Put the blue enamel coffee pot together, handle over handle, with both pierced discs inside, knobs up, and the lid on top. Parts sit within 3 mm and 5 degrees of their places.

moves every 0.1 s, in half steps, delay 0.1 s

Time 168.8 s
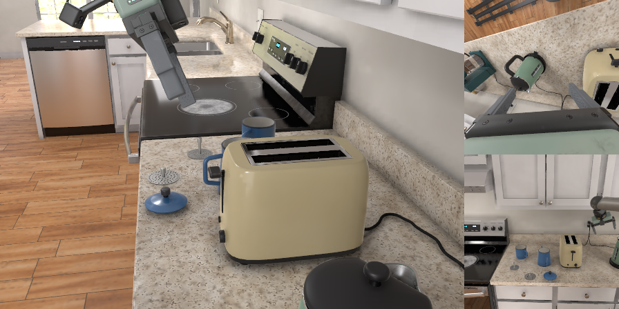C523 R487540384540585466502537593110e397490342

hold
B503500500
B512500500
B524500500
B536500500
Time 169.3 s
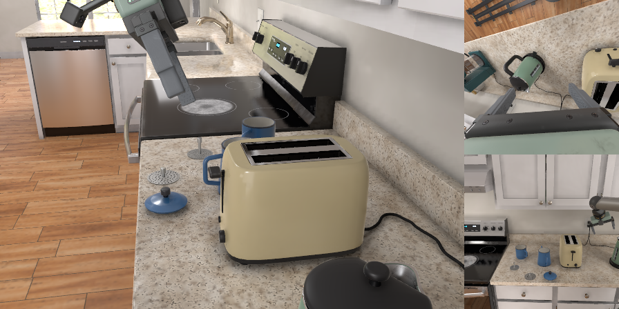C523 R486540387540585466502537593110e397490344

B546500500
B553500500
B559500499
B562500499
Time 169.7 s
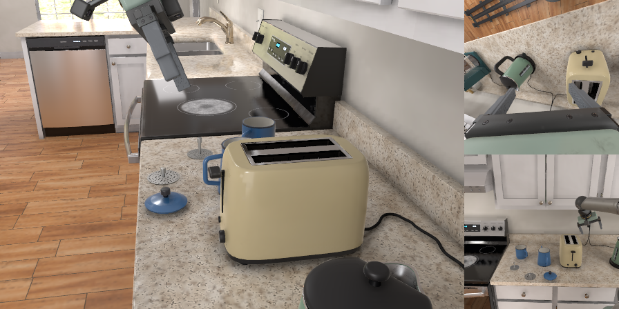C523 R482540408540585466502537593110e393490363

B563500500
B562499500
B559499500
B552501500
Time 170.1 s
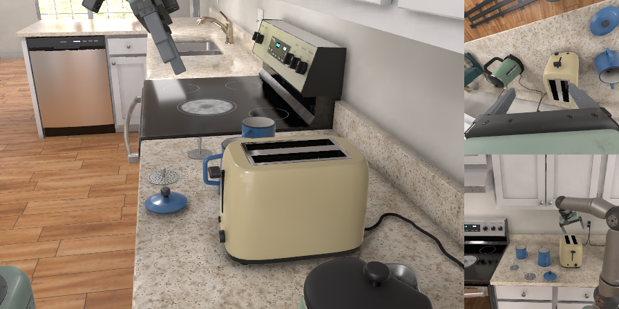C523 R478540436540585465502537593110e389490391

B544501500
B535499499
B524499499
B513501500
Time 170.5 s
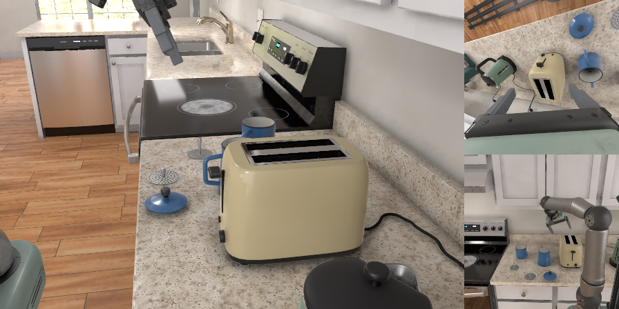C523 R475540454540585465502537593110e385490411

hold
hold
hold
hold
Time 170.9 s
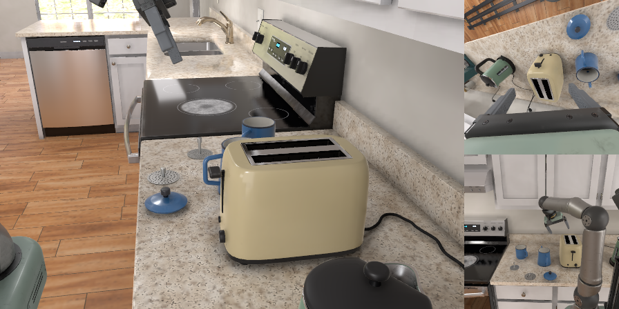C523 R475540456540585465502537593110e385490415

hold
hold
hold
R510510518506508494500
R521520534516516487500
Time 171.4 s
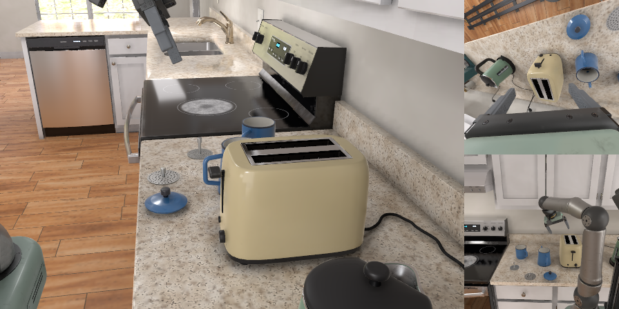C523 R475540456540585466503536593110e385490415

R530530552526526481500
R537534564536534478500
R542540573542540477500
R544542576545542478500
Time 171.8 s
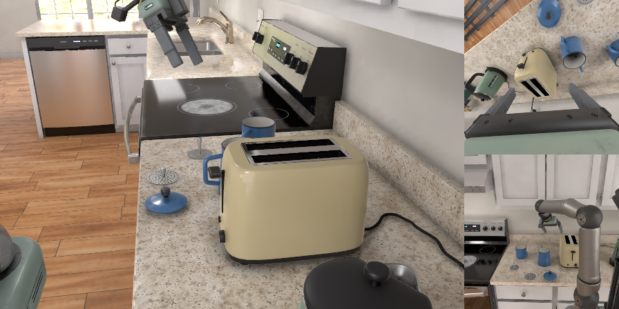C523 R481546467545585473524517596110e389490419

R542542577547542481500
R542542577549542485500
R542542577551542488500
R542542577551542493500
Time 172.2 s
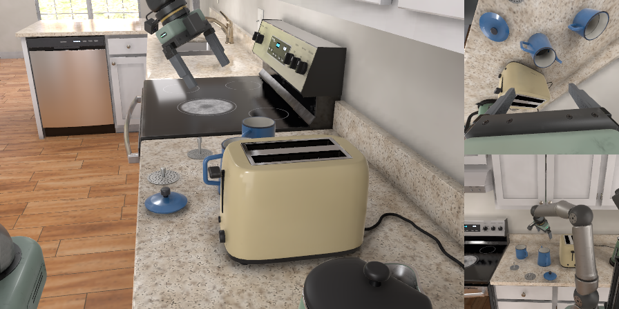C523 R491556486551585490557475578110e397492428

R542542577551542497500
R542544577552542499500
R542542577552542504500
R540542578550542509500
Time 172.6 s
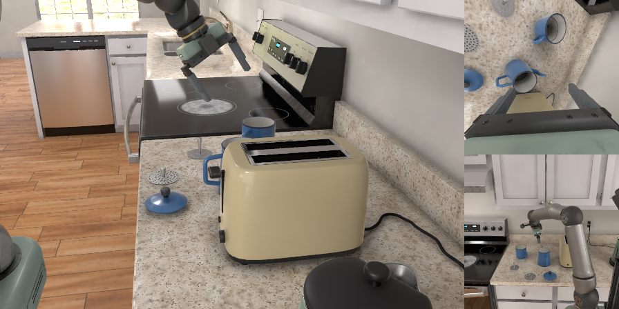C523 R501566503552585506577450540110e406495437

R539544577550542512500
R539544577550542516500
R538544575547542520500
R538546575545542524500
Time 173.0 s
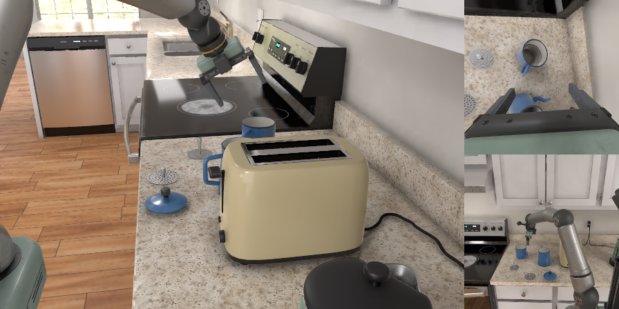C523 R510576520547585522588453493110e416502447

R538548575544542526500
R536548571541540530500
R532546567537538530500
R529542557530534527500
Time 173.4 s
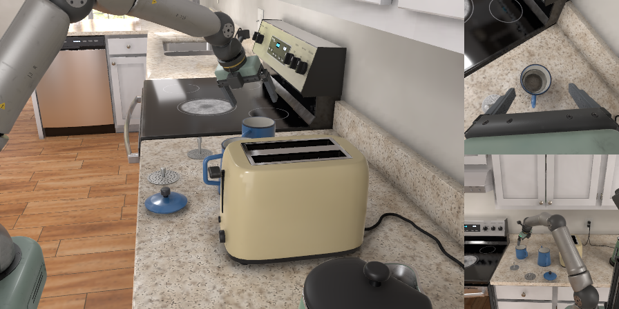C523 R518587537538585535586481454110e428512457

R522538545520524521500
R516534530512514514500
R509526516507506505500
R503520505503502501500
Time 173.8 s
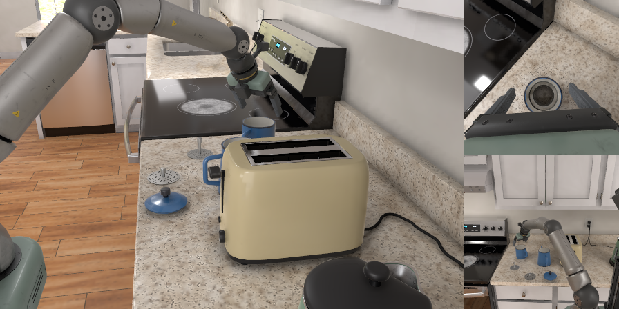C523 R522595546533585541579500438110e437523463

hold
R500504500
hold
hold
R502516499
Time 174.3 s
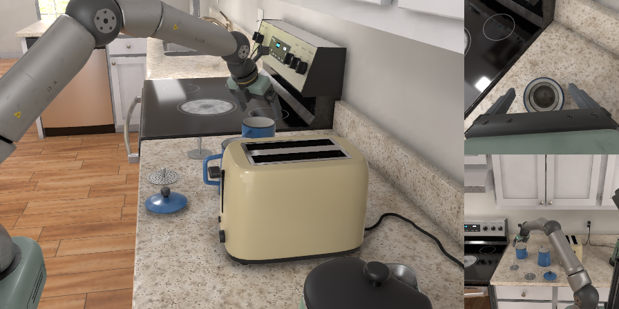C523 R522597546533585542578500438110e438524463

R503536496
R504554498
R500560500
R500552500
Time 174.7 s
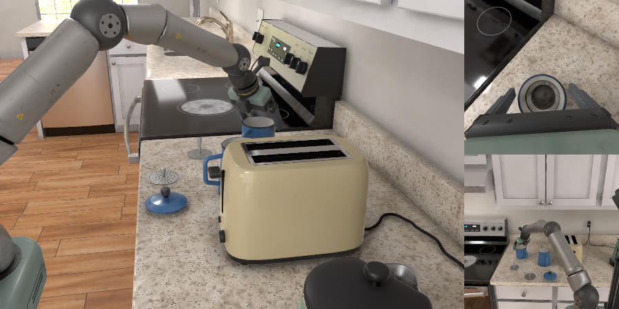C523 R523604545533585541578500438110e439526464

R500536500
R500518500
hold
hold
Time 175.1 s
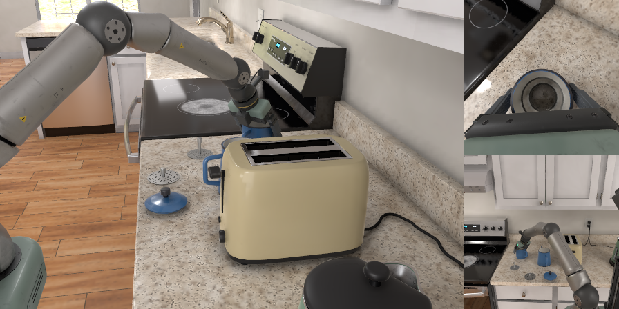C523 R523612546533585542578500438110e441528465

R500500500500500500473
hold
hold
hold
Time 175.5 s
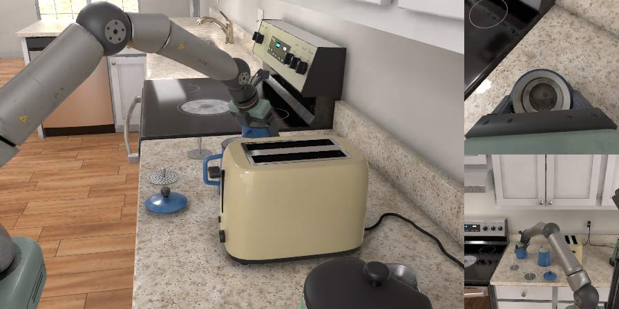C523 R523612546533585542578500438093e441529465

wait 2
R499480498500502500500
R500456496500504500500
R497432486500510500500
R495422471500518500500
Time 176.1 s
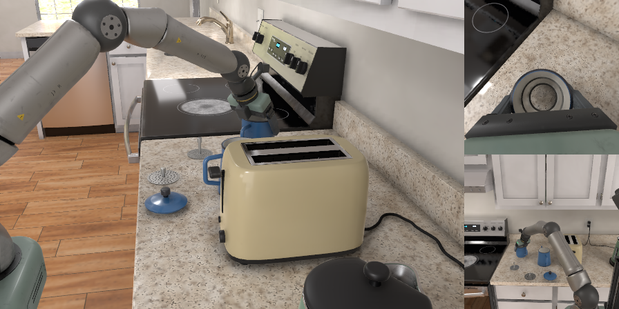C523 R523608545534585541577500437093e440527465

R489420451500522500500
R485424435500524500500
R485432422500524500500
R481442415500524500500
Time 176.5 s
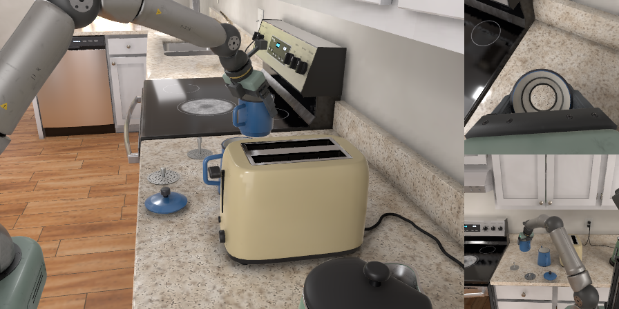C523 R520589533541585535565500424093e430515460

R480452409498524501500
R479458407498524501500
R481464406500522500500
R481470406500522500500
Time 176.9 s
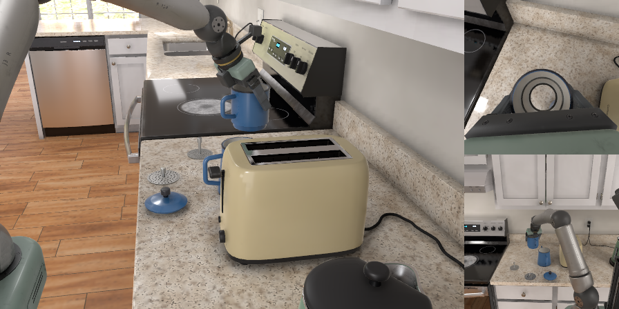C523 R516580515546585528552500414093e418504450

R480478413498520501500
R483488427498518501500
R487500443500514500500
R490510457500508500500
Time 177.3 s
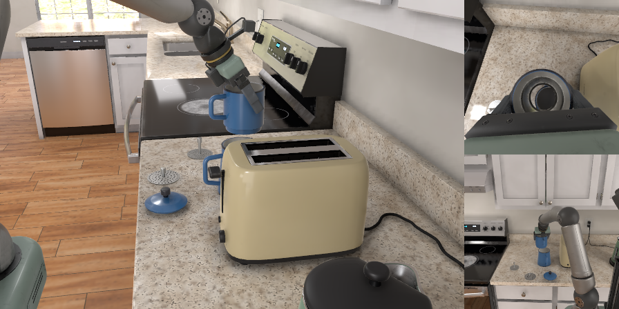C523 R512575496549585520538500407093e409497441

R494516476
R498518492
hold
hold
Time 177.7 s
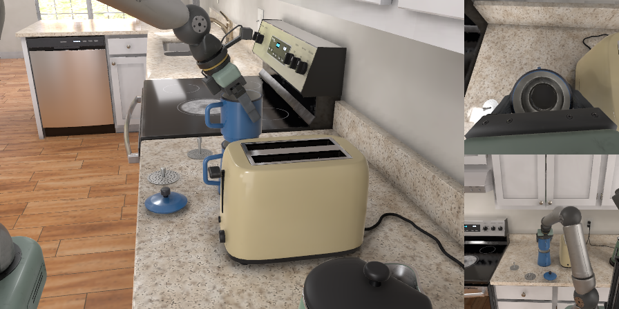C523 R511578490550585518534500406093e407496439

hold
R502506499
R502514499
R500526500
